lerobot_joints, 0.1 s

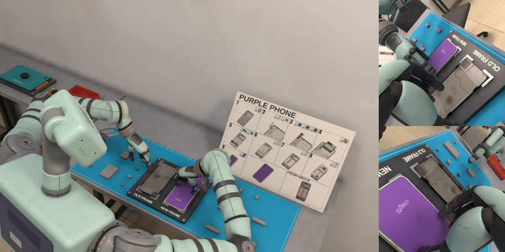R joints 62 46 -40 101 121 -94 -16, 481 -84 32, 0 1 -100, -17 99 1, 31, tips 13 9 104, 13 70 106, 5 36 63. L joints 69 62 -48 123 110 -75 14, 429 83 82, 0 0 -100, -17 98 0, 35, tips 13 -7 104, 13 -72 105, 5 -36 63. Torso joints 170. Base. Camera -192 -598 1053, 60 46 -66, 63 -77 4
{"right_j1.pos": 62.2, "right_j2.pos": 46.2, "right_j3.pos": -39.7, "right_j4.pos": 101.0, "right_j5.pos": 121.3, "right_j6.pos": -93.5, "right_j7.pos": -15.7, "right_grip.pos": 39, "right_thumb_x.pos": 13.4, "right_thumb_y.pos": 9.0, "right_thumb_z.pos": 104.3, "right_index_x.pos": 13.4, "right_index_y.pos": 69.5, "right_index_z.pos": 105.5, "right_middle_x.pos": 5.3, "right_middle_y.pos": 36.5, "right_middle_z.pos": 62.9, "left_j1.pos": 69.4, "left_j2.pos": 61.7, "left_j3.pos": -48.1, "left_j4.pos": 123.2, "left_j5.pos": 110.0, "left_j6.pos": -75.1, "left_j7.pos": 13.5, "left_grip.pos": 44, "left_thumb_x.pos": 12.6, "left_thumb_y.pos": -6.7, "left_thumb_z.pos": 104.4, "left_index_x.pos": 12.5, "left_index_y.pos": -72.4, "left_index_z.pos": 105.3, "left_middle_x.pos": 5.3, "left_middle_y.pos": -36.4, "left_middle_z.pos": 62.5, "t1.pos": 169.8, "forward.pos": 0.0, "left.pos": 0.0, "turn_left.pos": 0.0}

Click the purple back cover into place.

{"right_j1.pos": 62.0, "right_j2.pos": 46.1, "right_j3.pos": -39.9, "right_j4.pos": 101.2, "right_j5.pos": 120.7, "right_j6.pos": -93.4, "right_j7.pos": -15.8, "right_grip.pos": 37, "right_thumb_x.pos": 12.5, "right_thumb_y.pos": 11.4, "right_thumb_z.pos": 104.5, "right_index_x.pos": 13.7, "right_index_y.pos": 70.7, "right_index_z.pos": 106.2, "right_middle_x.pos": 5.3, "right_middle_y.pos": 36.4, "right_middle_z.pos": 62.3, "left_j1.pos": 69.5, "left_j2.pos": 61.8, "left_j3.pos": -48.0, "left_j4.pos": 123.5, "left_j5.pos": 110.0, "left_j6.pos": -75.1, "left_j7.pos": 13.7, "left_grip.pos": 44, "left_thumb_x.pos": 12.3, "left_thumb_y.pos": -5.8, "left_thumb_z.pos": 104.4, "left_index_x.pos": 12.1, "left_index_y.pos": -72.1, "left_index_z.pos": 105.5, "left_middle_x.pos": 5.3, "left_middle_y.pos": -36.4, "left_middle_z.pos": 62.9, "t1.pos": 169.8, "forward.pos": 0.1, "left.pos": 0.1, "turn_left.pos": 0.0}
